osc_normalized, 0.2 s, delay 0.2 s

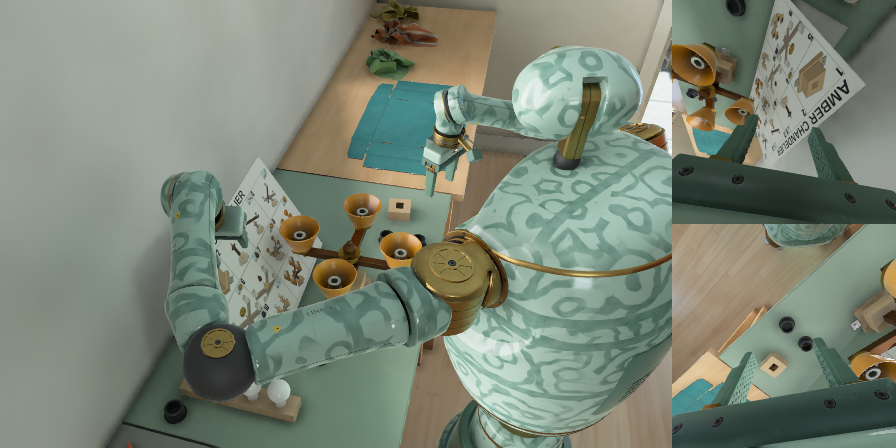R 429 -169 226, 6 1 -100, -14 99 0, 70. L 481 365 325, 35 -33 -88, 68 74 -1, 62. Base. Camera -279 684 1047, 60 -46 -66, -63 -78 -3

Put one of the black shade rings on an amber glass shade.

[0.216, 0.119, -0.042, 0.034, -0.052, 0.324, 0.00, 0.000, 0.000, 0.000, 0.000, 0.000, 0.000, -0.14, 0.000, 0.000, 0.000]
